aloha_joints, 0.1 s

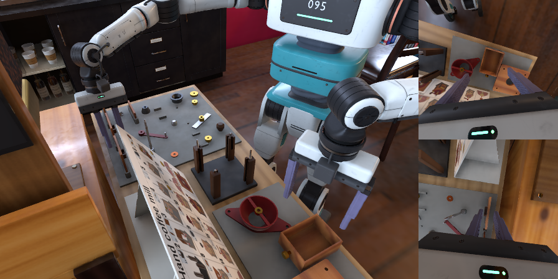R joints 89 37 -102 43 -70 74 -62, 628 -355 901, 9 20 -98, 91 -42 0, 32. L joints 93 38 -94 83 -87 88 -135, 533 220 956, 0 0 -100, 0 100 0, 113. Torso joints 387. Base. Camera 933 272 1455, -57 -48 -66, -62 78 -3
[1.622, 0.666, -1.638, 1.449, -1.526, 1.540, -2.360, 0.88, 1.545, 0.653, -1.779, 0.758, -1.225, 1.296, -1.086, 0.25, 0.387, 0.000, 0.000, 0.000]

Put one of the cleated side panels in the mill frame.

[1.622, 0.666, -1.637, 1.450, -1.526, 1.541, -2.359, 0.88, 1.507, 0.642, -1.776, 0.741, -1.226, 1.263, -1.099, 0.25, 0.387, 0.000, 0.000, 0.000]
